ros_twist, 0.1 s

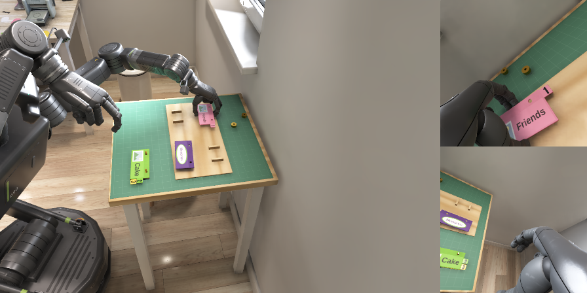R 435 33 1064, 0 0 -100, 100 0 0, 74, tips 15 2 124, 23 92 126, 7 91 125, -10 41 66, -21 39 60. L 624 450 806, 1 0 -100, -95 -32 -1, 56, tips 15 -8 124, 24 -80 125, 6 -80 126, -10 -40 60, -21 -40 55. Base. Camera 796 -489 1563, -8 71 -70, 98 17 6

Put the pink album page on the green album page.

right_twist: {linear: {x: 0.000, y: 0.000, z: 0.000}, angular: {x: 0.00, y: 0.00, z: 0.00}}
right_gripper: {position: 0.075}
right_thumb: {thumb_x: 0.000, thumb_y: 0.000, thumb_z: 0.000}
right_index: {index_x: 0.000, index_y: 0.000, index_z: 0.000}
right_middle: {middle_x: 0.000, middle_y: 0.000, middle_z: 0.000}
right_ring: {ring_x: 0.000, ring_y: 0.000, ring_z: 0.000}
right_little: {little_x: 0.000, little_y: 0.000, little_z: 0.000}
left_twist: {linear: {x: -0.001, y: -0.011, z: 0.063}, angular: {x: 0.00, y: 0.00, z: 0.00}}
left_gripper: {position: 0.041}
left_thumb: {thumb_x: 0.000, thumb_y: 0.000, thumb_z: 0.000}
left_index: {index_x: 0.000, index_y: 0.000, index_z: 0.000}
left_middle: {middle_x: 0.000, middle_y: 0.000, middle_z: 0.000}
left_ring: {ring_x: 0.000, ring_y: 0.000, ring_z: 0.000}
left_little: {little_x: 0.000, little_y: 0.000, little_z: 0.000}
cmd_vel: {linear: {x: 0.000, y: 0.000}, angular: {z: 0.00}}
